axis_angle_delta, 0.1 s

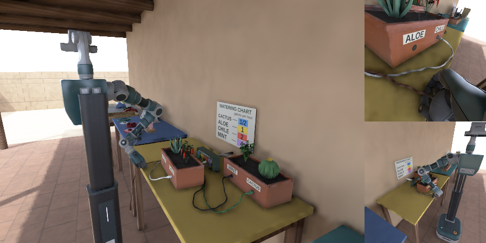R 117 -322 -5, 4 -40 -92, -100 -8 0, 0, tips 19 37 105, 19 53 107, 7 45 63, -10 43 56, -22 42 51. Base. Camera -1113 142 626, 82 -52 -23, -54 -84 -1

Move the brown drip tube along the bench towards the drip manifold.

position: 0.1 0.0 1.2; rotation: -0.09 -0.97 -0.22 0.1; thumb: 0.1 1.6 -0.9; index: 0.3 -1.6 -1.0; middle: 0.0 0.0 0.1; ring: 0.0 0.0 0.0; little: 0.0 0.0 0.0
base: 0.0 0.0 0.0
